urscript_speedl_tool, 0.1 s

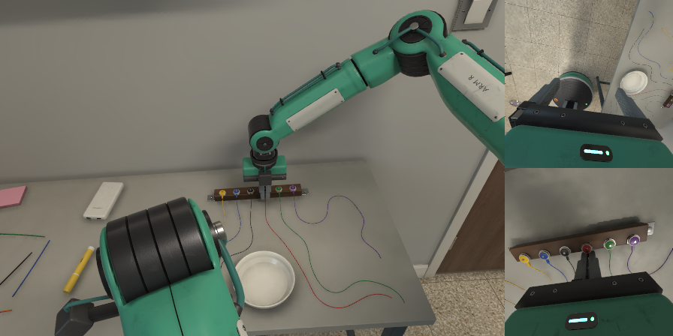R -4 692 666, -1 100 0, 100 1 3, 3. L -82 427 153, 0 100 0, -4 0 100, 110. Camera 722, -4 66 75, 100 6 0

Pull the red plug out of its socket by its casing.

speedl(in_tool([-0.012, 0.000, 0.000, 0.00, 0.00, 0.00]), a=5) # right
rq_move(255) # right
speedl(in_tool([0.000, -0.001, 0.000, 0.00, 0.00, 0.00]), a=5) # left
rq_move(0) # left
